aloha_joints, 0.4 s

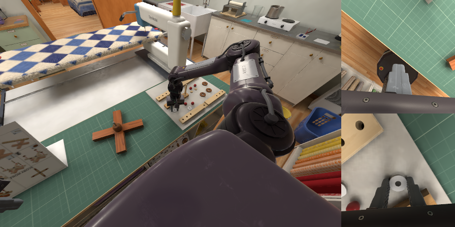R joints 94 66 -125 91 -58 1 -30, 444 -415 21, 0 0 -100, 58 82 0, 30. L joints 140 60 -129 126 -82 22 -1, 385 266 266, 0 0 -100, 50 -86 0, 0. Torso joints 777. Base. Head -44 54. Camera 108 -51 658, 42 -41 -81, -69 -72 0
[2.446, 1.054, -2.244, 2.204, -1.432, 0.382, -0.009, 0.00, 1.636, 1.152, -2.180, 1.581, -1.014, 0.017, -0.529, 0.27, 0.777, 0.000, 0.000, 0.000, -0.764, 0.943]

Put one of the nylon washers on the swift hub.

[2.446, 1.054, -2.244, 2.204, -1.432, 0.382, -0.009, 0.00, 1.703, 1.193, -2.150, 1.633, -1.106, 0.017, -0.525, 0.00, 0.777, 0.000, 0.000, 0.000, -0.763, 0.943]
